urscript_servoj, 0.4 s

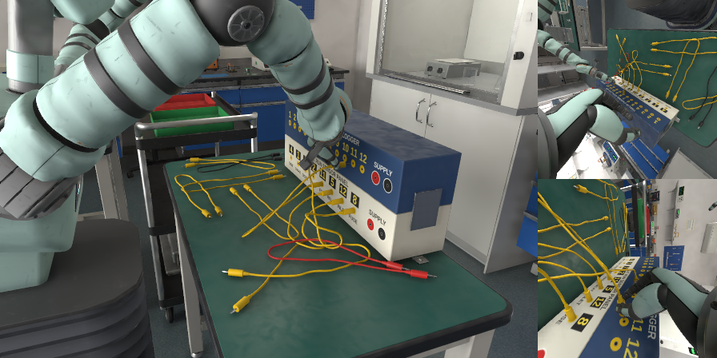R joints 139 47 -139 98 49 16 20, 607 -48 161, 60 10 -79, -9 99 6, 1, tips 13 30 104, 13 51 106, 5 38 53. L joints 144 103 -91 102 151 -100 -45, 462 350 402, 64 28 -71, 0 93 37, 8, tips 12 -25 104, 13 -54 105, 6 -37 63. Torso joints 177. Base. Camera 218 -733 458, 31 87 -39, 94 -34 -1
servoj([2.4302, 0.8209, -2.4245, 1.7037, 0.8630, 0.2718, 0.3413]) # right
rq_move(251) # right
set_thumb([0.013, 0.030, 0.104]) # right
set_index([0.013, 0.051, 0.106]) # right
set_middle([0.005, 0.038, 0.053]) # right
servoj([2.5183, 1.8000, -1.5934, 1.7866, 2.6359, -1.7433, -0.7824]) # left
rq_move(230) # left
set_thumb([0.012, -0.025, 0.104]) # left
set_index([0.013, -0.054, 0.105]) # left
set_middle([0.006, -0.037, 0.063]) # left
set_torso([0.177])
set_base([0.000, 0.000, 0.0000])

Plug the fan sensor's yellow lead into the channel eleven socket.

servoj([2.4227, 0.7884, -2.4520, 1.6218, 0.7156, 0.3781, 0.4373]) # right
rq_move(255) # right
set_thumb([0.014, 0.040, 0.102]) # right
set_index([0.015, 0.041, 0.103]) # right
set_middle([0.005, 0.038, 0.054]) # right
servoj([2.5211, 1.7998, -1.5920, 1.7851, 2.6387, -1.7477, -0.7801]) # left
rq_move(229) # left
set_thumb([0.012, -0.024, 0.105]) # left
set_middle([0.005, -0.037, 0.062]) # left
set_torso([0.176])
set_base([0.000, 0.000, -0.0001])
